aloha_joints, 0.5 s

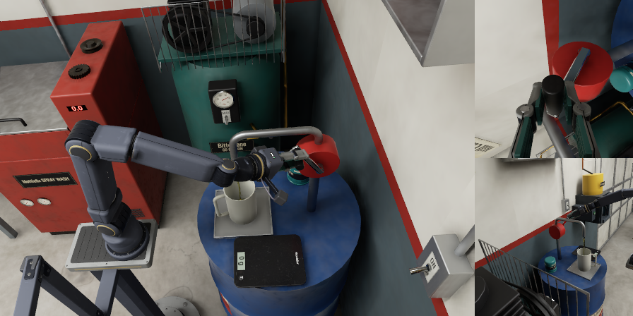R joints 13 7 6 107 -99 -34 6, 633 60 379, 79 46 -41, -46 -1 -89, 21. Camera 535 -539 1073, -6 66 -75, 100 -1 -9
[0.232, 0.114, 0.109, 1.875, -1.731, -0.593, 0.106, 0.22]

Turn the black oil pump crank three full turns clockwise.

[0.109, 0.641, 0.035, 1.197, -1.907, -0.577, 0.338, 0.12]
